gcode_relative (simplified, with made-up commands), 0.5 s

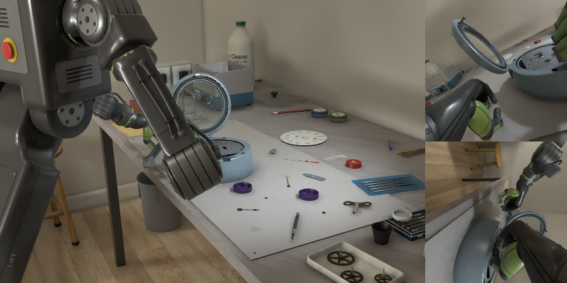R 373 -138 68, 71 -27 -64, 36 93 0, 0, tips 17 37 107, 19 52 108, 6 44 71, -9 41 64, -21 39 58. L 433 43 26, 22 -29 -93, -91 29 -31, 3, tips 17 -34 107, 18 -60 107, 6 -43 74, -10 -40 66, -21 -39 59. Base. Camera -620 -997 554, 73 60 -33, 62 -78 -4

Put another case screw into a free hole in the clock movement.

T1 G91 G1 X0.7 Y1.1 Z-1.1
T2 G91 G1 X0.0 Y0.0 Z0.0 A0.0 B0.0 C0.0 S2.9
